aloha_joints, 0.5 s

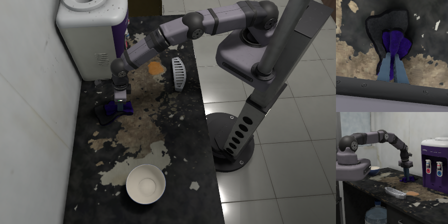R joints -60 77 41 -2 53 14, 380 534 20, 11 12 -99, 74 -67 0, 9. Torso joints 805. Camera -180 844 989, 33 -39 -86, -76 -65 0
[-1.046, 1.345, 0.721, -0.042, 0.920, 0.236, 0.07, 0.805]

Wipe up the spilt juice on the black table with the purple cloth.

[-1.035, 1.219, 0.850, -0.031, 0.932, 0.228, 0.03, 0.805]
